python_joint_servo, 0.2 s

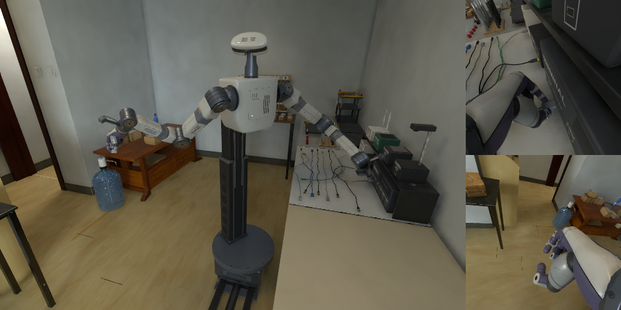R joints -44 15 103 109 8 -106 87, -193 -694 287, 5 -33 -94, -99 -13 0, 11, tips 17 28 106, 17 66 108, 7 43 74, -10 40 66, -21 39 59. L joints 32 47 -53 69 18 -90 162, 510 549 40, 36 30 -89, 63 -77 -1, 4, tips 13 -33 124, 16 -58 125, 6 -45 62, -10 -43 56, -22 -42 51. Torso joints 831. Base. Camera 1029 -828 719, -75 54 -39, 59 81 -1
right.servo_j([-0.767, 0.264, 1.805, 1.902, 0.142, -1.842, 1.517])
right.gripper.move(0.011)
right.move_thumb(0.017, 0.028, 0.106)
right.move_index(0.017, 0.066, 0.108)
right.move_middle(0.007, 0.043, 0.074)
right.move_ring(-0.010, 0.040, 0.066)
right.move_little(-0.021, 0.039, 0.059)
left.servo_j([0.561, 0.817, -0.918, 1.198, 0.319, -1.569, 2.820])
left.gripper.move(0.004)
left.move_thumb(0.013, -0.033, 0.124)
left.move_index(0.016, -0.058, 0.125)
left.move_middle(0.006, -0.045, 0.062)
left.move_ring(-0.010, -0.043, 0.056)
left.move_little(-0.022, -0.042, 0.051)
torso.move(0.831)
base.move(0.000, 0.000, 0.000)

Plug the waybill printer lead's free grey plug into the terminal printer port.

right.servo_j([-0.766, 0.264, 1.803, 1.909, 0.140, -1.847, 1.519])
right.gripper.move(0.012)
right.move_index(0.018, 0.066, 0.108)
right.move_ring(-0.010, 0.041, 0.066)
left.servo_j([0.572, 0.815, -0.915, 1.187, 0.317, -1.562, 2.808])
left.gripper.move(0.000)
left.move_thumb(0.021, -0.069, 0.106)
left.move_index(0.024, -0.022, 0.104)
